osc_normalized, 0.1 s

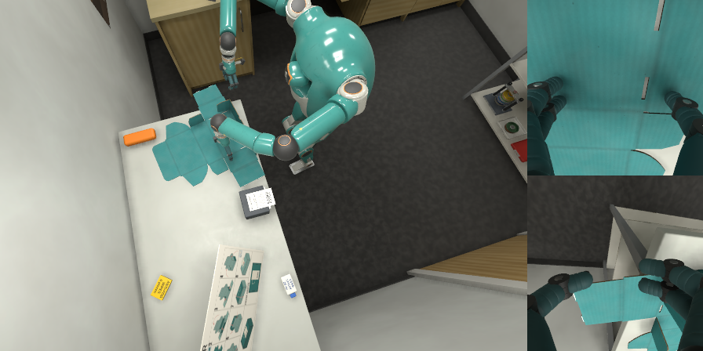R 406 -218 50, 17 13 -98, -11 99 11, 46, tips 0 -32 131, 12 32 133, -12 32 133. L 549 93 18, 6 0 -100, -7 100 -1, 113, tips 0 65 145, 12 -65 146, -12 -64 147. Base. Camera 552 620 1145, -10 -27 -96, -92 39 -1

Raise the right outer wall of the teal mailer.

[0.121, -0.048, -0.013, 0.092, 0.050, 0.005, 0.41, 0.000, 0.029, -0.008, 0.000, -0.026, -0.011, 0.000, -0.026, -0.011, 0.000, 0.000, 0.000, 0.000, 0.000, 0.000, -0.55, 0.000, 0.000, 0.000, 0.000, 0.000, 0.000, 0.000, 0.000, 0.000, 0.000, 0.000, 0.000]
